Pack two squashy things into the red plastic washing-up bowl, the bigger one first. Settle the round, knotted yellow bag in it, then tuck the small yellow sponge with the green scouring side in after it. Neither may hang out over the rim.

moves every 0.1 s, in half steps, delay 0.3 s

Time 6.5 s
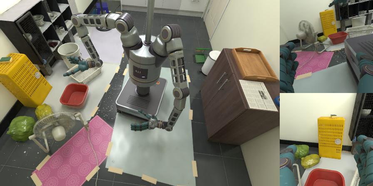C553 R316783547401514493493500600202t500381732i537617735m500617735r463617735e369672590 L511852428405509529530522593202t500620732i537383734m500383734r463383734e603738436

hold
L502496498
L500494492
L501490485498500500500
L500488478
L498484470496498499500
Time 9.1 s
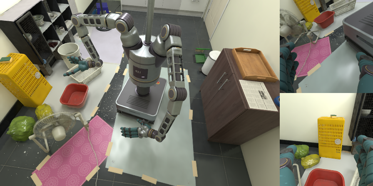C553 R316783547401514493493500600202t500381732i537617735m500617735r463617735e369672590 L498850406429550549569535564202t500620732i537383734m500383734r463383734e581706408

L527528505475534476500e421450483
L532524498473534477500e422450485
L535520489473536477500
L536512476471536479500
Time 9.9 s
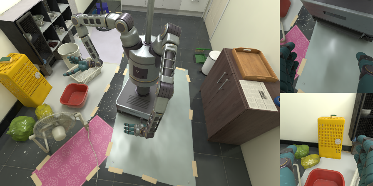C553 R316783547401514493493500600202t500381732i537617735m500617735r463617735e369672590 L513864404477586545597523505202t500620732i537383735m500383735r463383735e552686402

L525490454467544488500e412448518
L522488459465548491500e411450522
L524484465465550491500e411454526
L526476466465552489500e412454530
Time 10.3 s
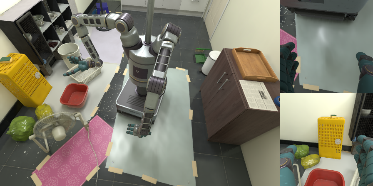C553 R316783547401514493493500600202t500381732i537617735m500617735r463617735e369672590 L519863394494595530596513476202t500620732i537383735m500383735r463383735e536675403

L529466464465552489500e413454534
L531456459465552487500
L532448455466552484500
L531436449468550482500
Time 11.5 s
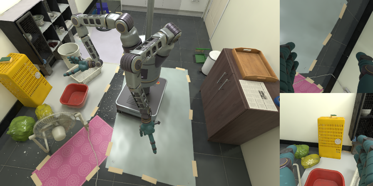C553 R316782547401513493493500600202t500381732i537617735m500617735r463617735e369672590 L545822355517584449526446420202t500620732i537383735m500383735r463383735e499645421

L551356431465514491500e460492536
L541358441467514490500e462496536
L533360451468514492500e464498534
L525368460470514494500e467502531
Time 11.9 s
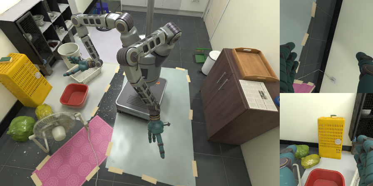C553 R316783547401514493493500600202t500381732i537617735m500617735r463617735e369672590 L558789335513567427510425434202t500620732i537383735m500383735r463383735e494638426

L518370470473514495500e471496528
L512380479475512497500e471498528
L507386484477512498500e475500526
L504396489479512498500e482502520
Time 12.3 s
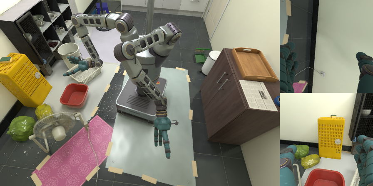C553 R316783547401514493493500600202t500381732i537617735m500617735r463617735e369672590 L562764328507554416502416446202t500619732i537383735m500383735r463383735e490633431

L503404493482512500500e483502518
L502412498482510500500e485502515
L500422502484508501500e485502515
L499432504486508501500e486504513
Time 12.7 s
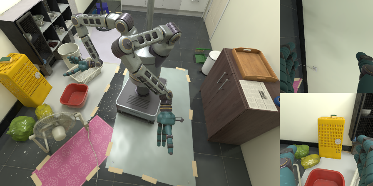C553 R316783547401514493493500600202t500381732i537617735m500617735r463617735e369672590 L562741325499543410496410457202t500619732i537383735m500383735r463383735e486630436

L499442506488508500500e491504508
L501448504490506500500e493504507
L501458504492504502500e493504507
L501468504492504502500
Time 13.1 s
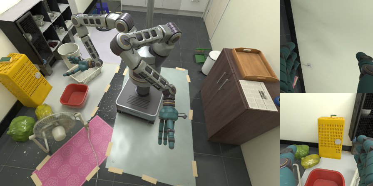C553 R316783547401514493493500600202t500381732i537617735m500617735r463617735e369672590 L561726326494536407494407465202t500619732i537383735m500383735r463383735e484627439

L501478504
L503486504496502501500
L502492502
hold
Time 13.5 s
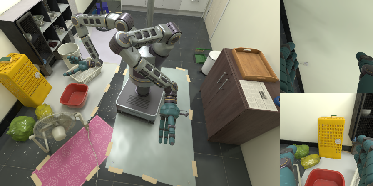C553 R316783547401514493493500600202t500381732i537617735m500617735r463617735e369672590 L560719327491532406493405469202t500619732i537383735m500383735r463383735e483627440

hold
hold
hold
hold
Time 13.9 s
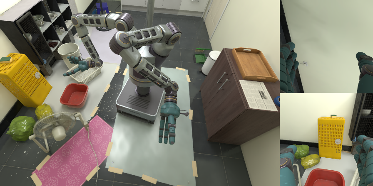C553 R316783547401514493493500600202t500381732i537617735m500617735r463617735e369672590 L560718327490531405493405470202t500619732i537383735m500383735r463383735e483627440

L504496501
L504494501
hold
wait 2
R502502502502498498500t500504500i500496500m500496500r500496500 L515496503500498500500t500496500i500504500m500504500r500504500
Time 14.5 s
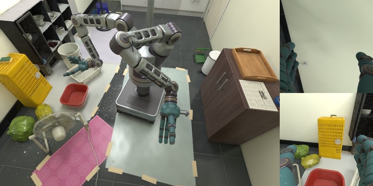C553 R316783547401514493493500600202t500381732i537617735m500617735r463617735e369672590 L560718327490531405493405470202t500619732i537383735m500383735r463383735e484627440

R504508501505496495500t500509500i500491500m500491500r500491500 L529494504498496500500t500490500i500510500m500510500r500510500
R508518498509492492500t500511500i500488500m500488500r500488500 L552492504498492500500t500488500i500512500m500512500r500512500
R512528498514488489500t500510500i500489500m500489500r500489500 L572490504496490501500t500490500i500511500m500511500r500511500
R516536497518486488500t500508500i500489500m500489500r500489500 L591488506494486499500t500492500i500511500m500511500r500511500
R518542496520484486500t500507500i500489500m500489500r500489500 L606488507494484499500t500494500i500511500m500511500r500511500
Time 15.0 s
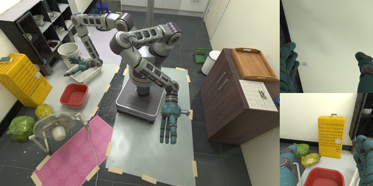C553 R317786547402517490490496599191t500389732i537608735m500608735r463608735e369671589 L566717327493530405494405470190t500611732i537393735m500393735r463393735e485627438

R517546495521484482500t500506499i500489499m500489499r500489499 L610486509494484499500t500494500i500511500m500511500r500511500
R516544497521484482500t500507499i500489499m500489499r500489499 L610484511494482499500t500493500i500511500m500511500r500511500
R515544495521484482500t500507500i500489500m500489500r500489500 L609486515494482499500t500492500i500504500m500504500r500504500
R513544495521484482500t500509500i500488500m500488500r500488500 L608486519494482499500t500492500i500504500m500504500r500504500e540508464
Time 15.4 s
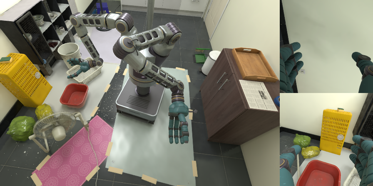C553 R320795546406528483477484596168t500398733i537594735m500594735r463594735e367669586 L587714328503526404497404474168t500602733i537406735m500406735r463406735e493631429

R513544495523484481500t500509499i500487500m500487500r500487500 L609484523494480499500t500491499i500503500m500503500r500503500e544504465
R516544497523484481500t500510500i500488500m500488500r500488500 L607484525494480499500t500501500i500501500m500501500r500501500
R515544495523484481500t500510500i500488500m500488500r500488500 L606486528496480499500t500494500i500506500m500506500r500506500
R515544495521484482500t500510500i500487500m500487500r500487500 L606488532496480499500t500499500i500501500m500501500r500501500
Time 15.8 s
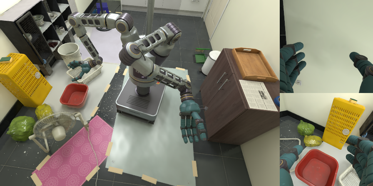C553 R323805545411540477465474590148t500405732i537582734m500582734r463582734e365666580 L607712331514523404500403477154t500594733i537412735m500412735r463412735e503633420

R515542493521484482500t500511500i500488500m500488500r500488500 L605486534496480499500
R515544493523484481500t500512500i500488500m500488500r500488500 L603486536496480499500t500490500i500504500m500504500r500504500
R515544495523484481500t500512500i500488500m500488500r500488500 L600486541496480499500t500498500i500499500m500499500r500499500
R515544493523484481500t500512500i500488500m500488500r500488500 L599486545498480498500t500497500i500501500m500501500r500501500e544500477
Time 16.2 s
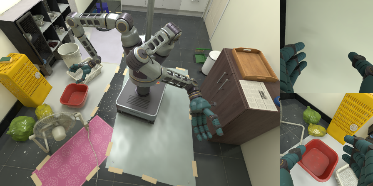C553 R326816544420554474451466580122t500416732i537567734m500567734r463567734e363664574 L630709337527519406502402480146t500590733i537416735m500416735r463416735e513636413

R515544495523484483500t500511500i500490500m500490500r500490500 L599484547500480498500t500502500i500498500m500498500r500498500
R515544493523484483500t500512500i500495500m500495500r500495500 L600484549500480500500
R515544493523484481500t500512500i500497500m500497500r500497500 L596486552500480500500
R515544491523486481500t500512500 L595484554498480498500t500501499i500499500
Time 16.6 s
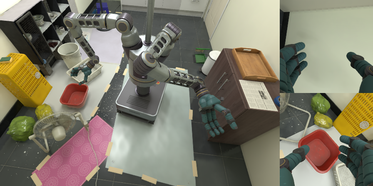C553 R329827542430567474437460567095t500429732i537553734m500553734r463553734e362662565 L652706346540517410503402483142t500586733i537416735m500416735r463416735e524637407

R515544493523486483500t500512500 L591484559498480498500m500499500r500499500
R516544491523484483500t500504500i500496500m500496500r500496500 L590486562500480500500e552496485
R515544493523484483500t500502500i500499500m500499500r500499500 L589486566500480500500e550492486
R513544491523484483500t500502500 L587486568500480500500e546496487
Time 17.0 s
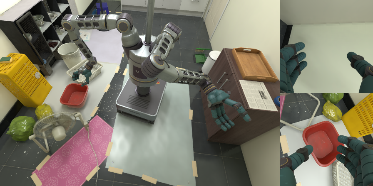C553 R332838541442578478425459552078t500442732i537549734m500549734r463549734e360663554 L672704357551516416505401484144t500588732i537415735m500416735r463416735e535638402

R515546491523484483500t500510498i500497499m500497499r500497499 L585486569500480500500e547500489
R515542491521486484500t500503500i500501500m500501500r500501500 L578486564500480498500e543500491
R509524496514492489500 L549492541
L518494517498494500500
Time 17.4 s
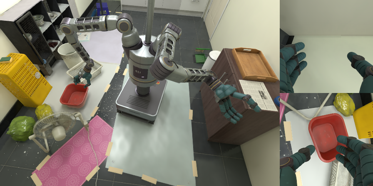C553 R335849539454587484415461535072t500447732i537547734m500547734r463547734e361665542 L691701371562516423507401485145t500588732i537415735m500415735r463415735e547637399

hold
R502496500 L500498500
hold
hold
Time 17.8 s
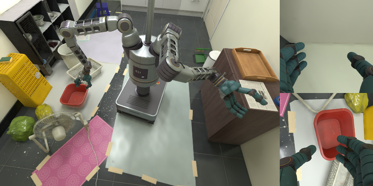C553 R337854539461591489411465527069t500450732i537547734m500547734r463547734e361666536 L700699379567516428508401486145t500588732i537415735m500415735r463415735e552636398

hold
L500500498
R501496504
hold
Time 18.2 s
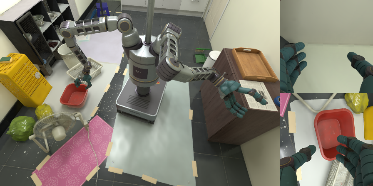C553 R337854538461591489411465527070t500450732i537548734m500548734r463548734e361666536 L699699379568515428508401486145t500588732i537415735m500415735r463415735e551636398

hold
R505518497509492494500 L535494532500492500500
R511540494518486488500 L564488565500484500500
R514548489522484485500 L576486583500482500500
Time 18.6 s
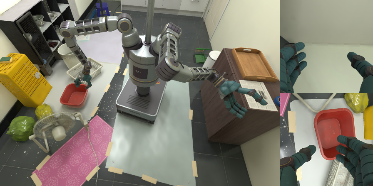C553 R337854539461591489411465527070t500450732i537548734m500548734r463548734e361666536 L699700378568515428508401486145t500588732i537415735m500415735r463415735e551636399

R511544494520486486500 L572486584500480500500
R507544495516488489500 L572486585500478500500e553496498
R501546494513492493500 L570484586500478498500e551494498
R495546497507496496500 L567486591500478500500
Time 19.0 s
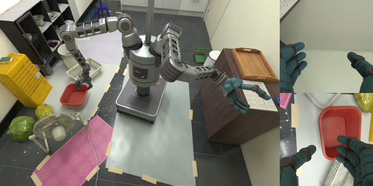C553 R339863538469595496406470515070t500450732i537548734m500548734r463548734e363672525 L711698391575515436509401487145t500588732i537415735m500415735r463415735e561637397

R492544500504498499500 L561488592500478502500
R490544502 L556488595501478504500
R490544500 L550492596503478505500
R490544502 L548492598503478505500e542476504
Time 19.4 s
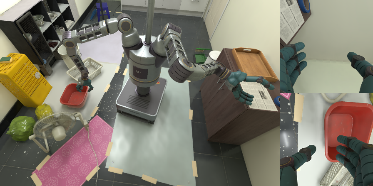C553 R339874538475597502404475508070t500450732i537548734m500548734r463548734e366682521 L726695409584515447511401489145t500588732i537415735m500415735r463415735e573636397

R488540500 L546492599504478507500e544472507
R490532500 L543492602504478509500e543468510
R494524501 L539494602504476509500e541464512
R498512500 L533492602502476512500
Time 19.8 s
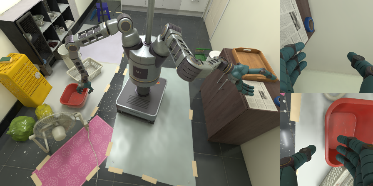C553 R336885537475597502403475507070t500450732i537548734m500548734r463548734e369692522 L738693433590520462517402489145t500588732i537415735m500415735r463415735e585632398

L527494605503476516500
L522496608504476520500
R500496502 L520494608504476520500
L516494609504476520500
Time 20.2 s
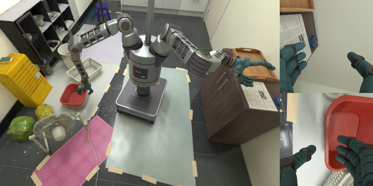C553 R335889537475597502404475507070t500450732i537548734m500548734r463548734e371696523 L745693453593527475525404491145t500588732i537415735m500415735r463415735e596622401

L514494609502474520500e535420544
R500498500 L509494608500474520500e535412550
L505496607500474522500
L501494608500474520500
